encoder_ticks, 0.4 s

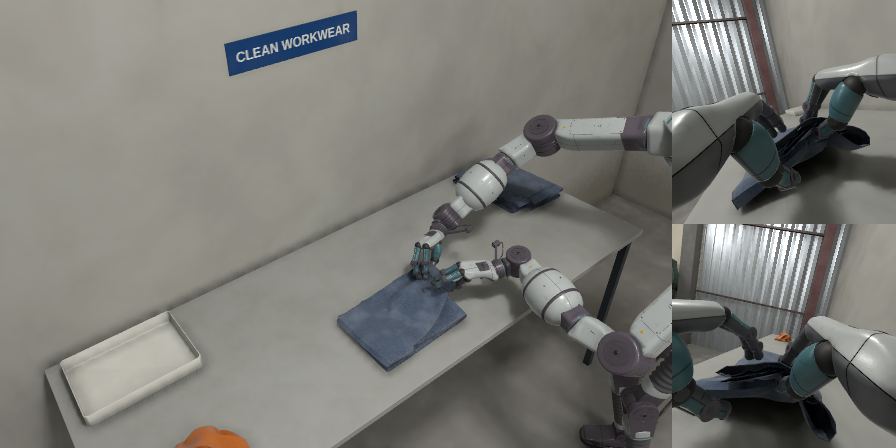R joints 85 33 -113 65 32 33 67, 813 -43 899, 10 68 -73, 60 54 59, 6, tips 22 37 154, 32 63 155, 6 65 155. L joints 41 16 -62 93 -44 -81 104, 743 -10 886, 70 4 -71, -60 -52 -61, 76, tips 21 -10 154, 30 -106 154, 6 -106 155. Torso joints 550. Base. Camera 851 1436 2176, 14 -80 -58, -99 -14 -4
3015,2426,767,2793,2417,2422,2812,6,22,37,154,32,63,155,6,65,155,2518,2230,1343,3106,1550,1126,3234,76,21,-10,154,30,-106,154,6,-106,155,550,0,0,2048

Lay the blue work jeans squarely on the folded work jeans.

3016,2427,766,2794,2416,2423,2812,0,24,67,144,29,45,147,7,55,150,2513,2229,1339,3087,1530,1137,3254,76,22,-9,153,30,-107,154,6,-106,155,550,0,0,2048
